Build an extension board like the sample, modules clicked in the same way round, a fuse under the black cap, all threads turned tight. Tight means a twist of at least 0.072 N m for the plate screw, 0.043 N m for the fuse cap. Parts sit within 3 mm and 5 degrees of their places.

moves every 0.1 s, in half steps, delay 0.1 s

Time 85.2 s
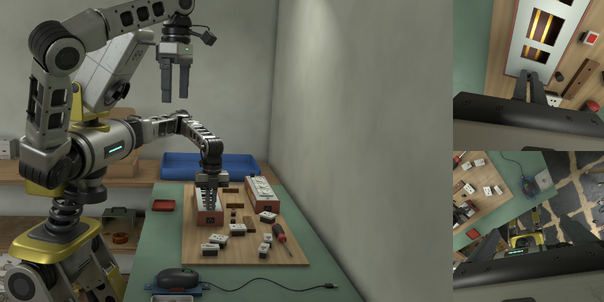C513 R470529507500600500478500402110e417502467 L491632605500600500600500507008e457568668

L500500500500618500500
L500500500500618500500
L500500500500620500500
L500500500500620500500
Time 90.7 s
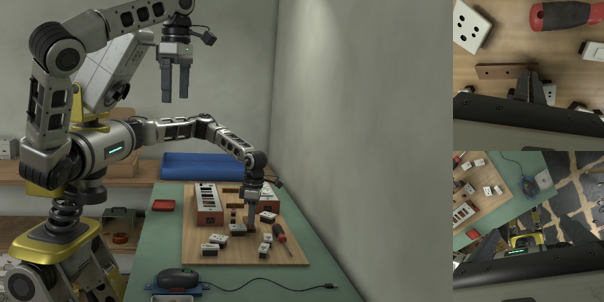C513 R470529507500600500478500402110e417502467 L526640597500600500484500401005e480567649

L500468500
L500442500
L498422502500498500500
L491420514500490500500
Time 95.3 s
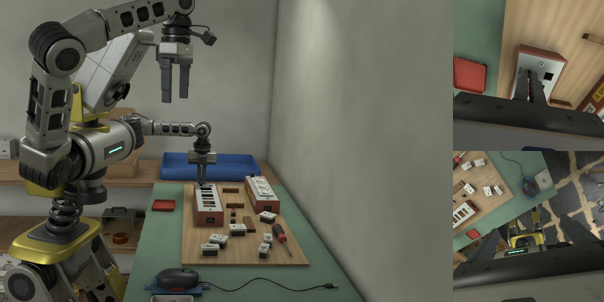C513 R470529507500600500478500402110e417502467 L479630674500600500599500511005e407575675

hold
hold
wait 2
L500480500
L500460498500498500500
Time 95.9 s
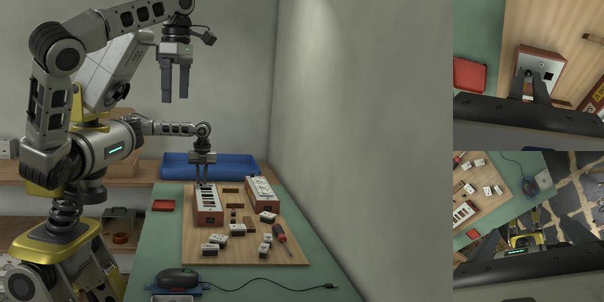C513 R470529507500600500478500402110e417502467 L479630674500600500599500511016e407575675

L505456487500490500500
L512464474500478500503e516502503
L524480452500460500500e534500505
L535496432500446500500e543498507
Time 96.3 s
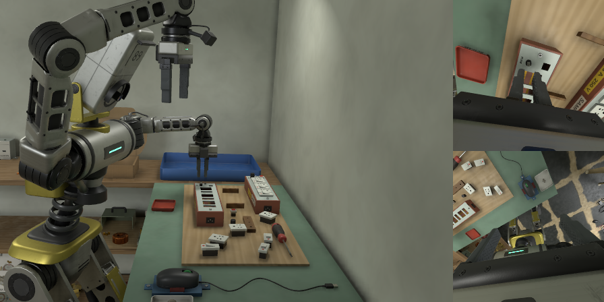C513 R470529507500600500478500402110e417502467 L480621672500600500598500520019e408575676

L539504420500438500500
L540506416500432500504
L543506413500430500500
L543506413500430500500
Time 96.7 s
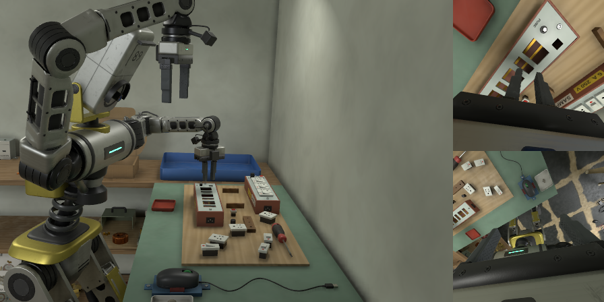C513 R470529507500600500478500402110e417502467 L488621655500600501580500560023e420573677

L543504413498430500500
L540504414498428500504
L542504415500428500500
L543504413500430500503
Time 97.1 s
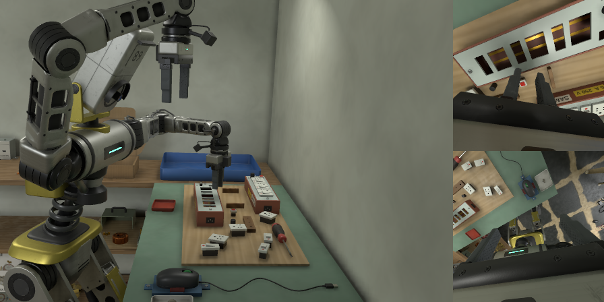C513 R470529507500600500478500402110e417502467 L497622636500600500539500592027e437570676

L543504413500430500500e584484469
L542504417500430498500e581482464
L538508424500436498500e573484462
L532514435498446500500
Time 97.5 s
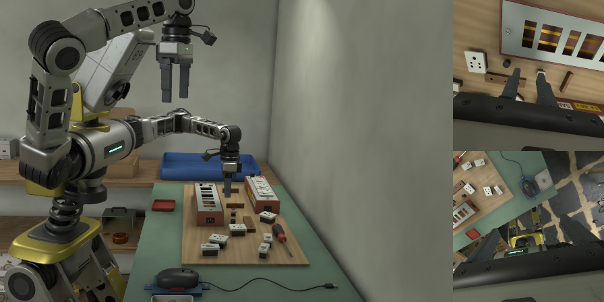C513 R470529507500600500478500402110e417502467 L506623617500600501487499599030e456566668

L522536455498464500500
L512556474500480500500
L506558489500490500500
L502546498
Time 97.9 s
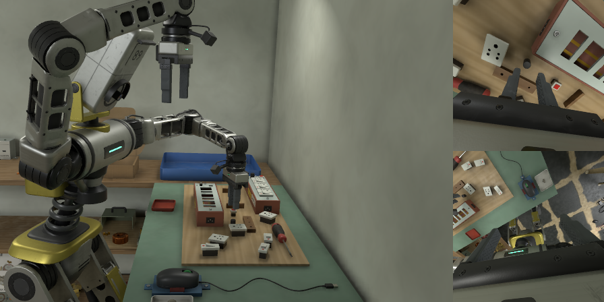C513 R470529507500600500478500402110e417502467 L511631606499600500459499591030e467567662

L500526502
L500508500
hold
hold
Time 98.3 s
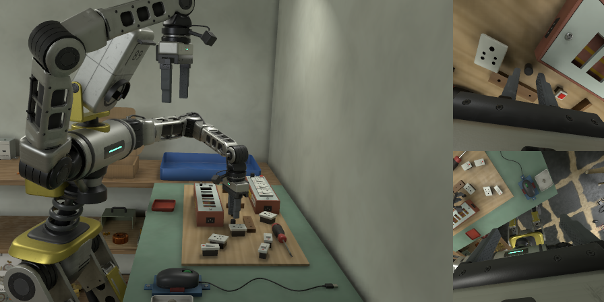C513 R470529507500600500478500402110e417502467 L511637606500600500458500591030e468569661

L498512502
L498524502
L500528502
L500524500
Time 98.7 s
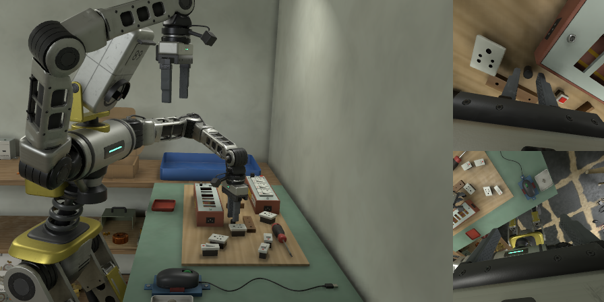C513 R470529507500600500478500402110e417502467 L511641606500600500458500591030e468569661

L500514500
hold
hold
L500500500500500500483
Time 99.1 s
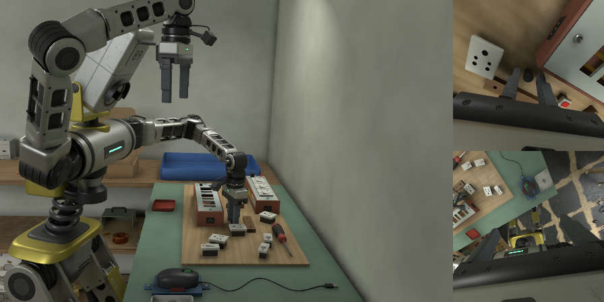C513 R470529507500600500478500402110e417502467 L511643606500600500458500591030e468570661

hold
hold
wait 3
L500480500
L500456500
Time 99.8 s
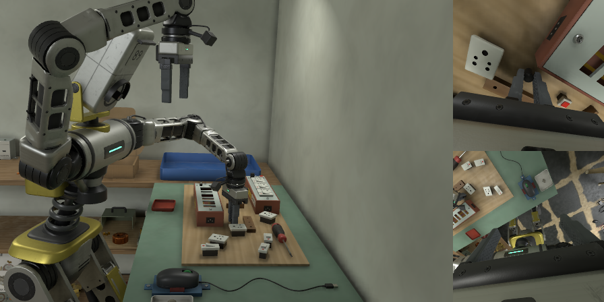C513 R470529507500600500478500402110e417502467 L511643606500600500458500591017e468570661

L500426500
L498408502500498500500
L493414515500486500500
L485434532500472500500
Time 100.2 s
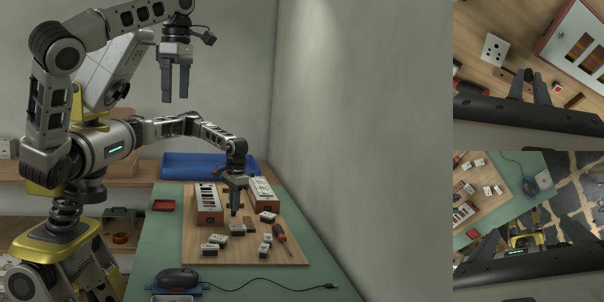C513 R470529507500600500478500402110e417502467 L511628606500600500457500590017e466567662

L475464550500454500500
L468488565500442500500
L466498573500434500500
L464500576500430502500
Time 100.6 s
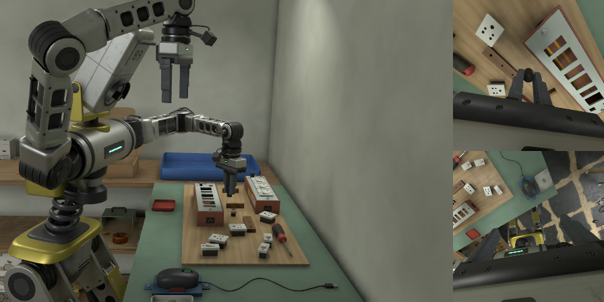C513 R470529507500600500478500402110e417502467 L506619616501600500431501572017e456566669

L461502578502428502500
L461502578502428500500
L461500578500428500500e421516516
L461500578500428500500e424520511
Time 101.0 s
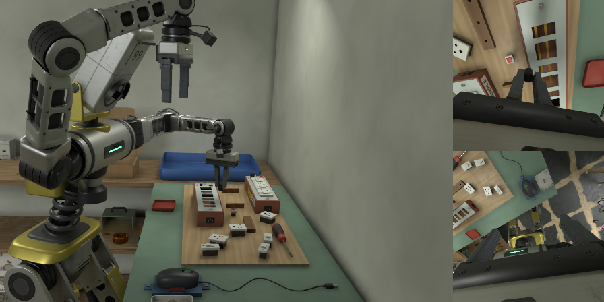C513 R470529507500600500478500402110e417502467 L498619633500600500403500526017e439569675

Re495496503 L463500578500428502500e431522506
L463500578500430502500
L463502578502430500500
L461502578502428500500
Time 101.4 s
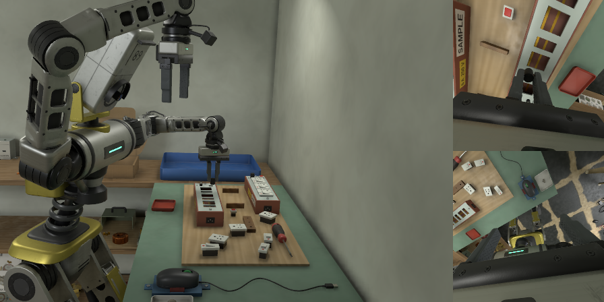C513 R470529507500600500478500402110e417502467 L490619651500600499404500472017e423573677

L464500576500428500500e444516494
L464500574500432500500e457512493
L470504563502444500500e462506494
L476508548502456500500e475506495
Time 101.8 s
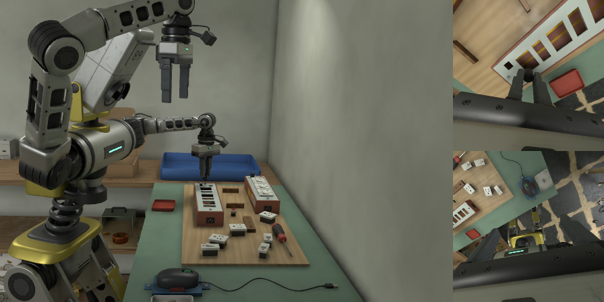C513 R470529507500600500478500402110e417502467 L482619668500600499432500427017e411576676

L486520528500474500500
L496528511500490500500
L500520502
L500508500
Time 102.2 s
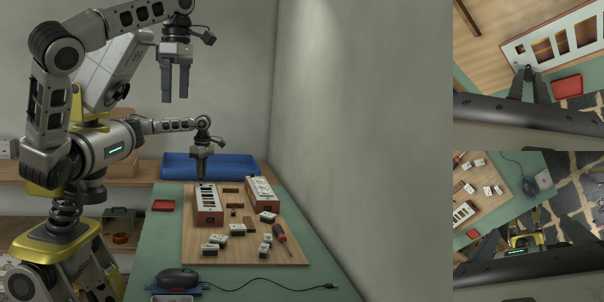C513 R470529507500600500478500402110e417502468 L479623675500600500450500413017e407577675

hold
hold
L500508500
L500516498
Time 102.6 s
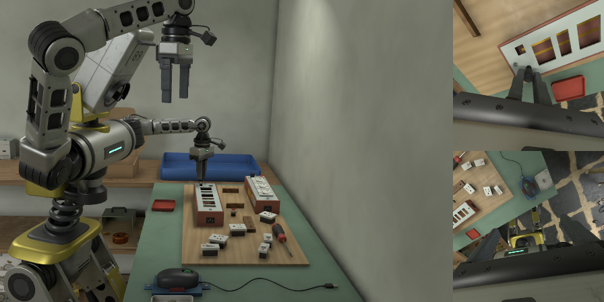C513 R470529507500600500478500402110e417502468 L479624675500600500450500413017e407576675

L500516500
L500510500
L500506500
L500506500
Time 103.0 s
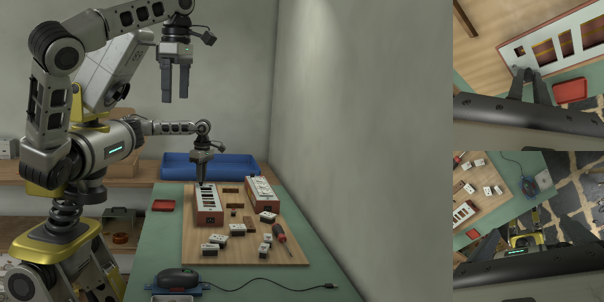C513 R470529507500600500478500402110e417502468 L479627675500600500450500414017e406576675

L500508500
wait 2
L500504498
L500502498
L502500498
hold
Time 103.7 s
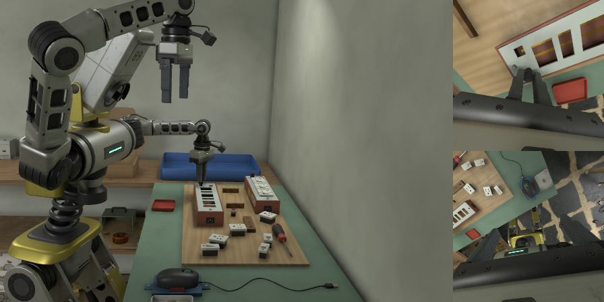C513 R470529507500600500478500402110e417502468 L479627675500600500450500414017e406576675

hold
L500500502
hold
hold
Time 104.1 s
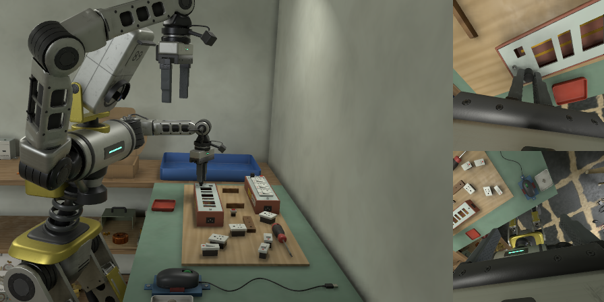C513 R470529507500600500478500402110e417502468 L479627675500600500450500414017e407576675

L498500502
hold
L498500500
L498500498
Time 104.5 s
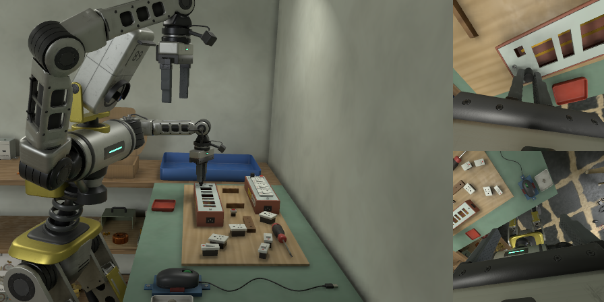C513 R470529507500600500478500402110e417502468 L479627675501600500450500414017e406576675

hold
L500500498
hold
L502502498
L502502500
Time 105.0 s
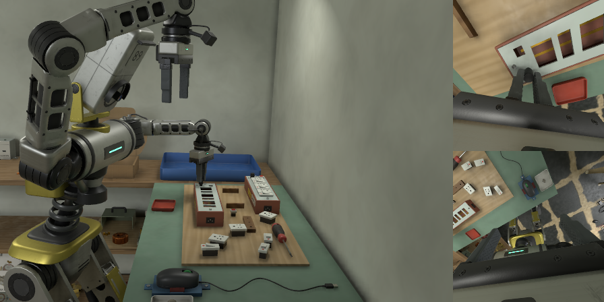C513 R470529507500600500478500402110e417502468 L479627674500600500450500414017e406576675

L500504502
hold
hold
hold
L500504500
